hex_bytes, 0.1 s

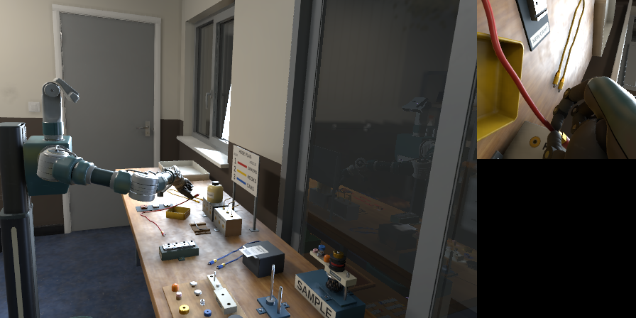R -204 569 1675, 70 68 22, -39 11 91, 0, tips 18 35 107, 21 51 109, 7 45 63, -11 44 56, -22 42 51. Base. Camera 653, 1 20 98, 100 -5 0

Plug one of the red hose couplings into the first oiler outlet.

80B80081B81883C808FEE800800800800800800800800800800800800800800800800800800
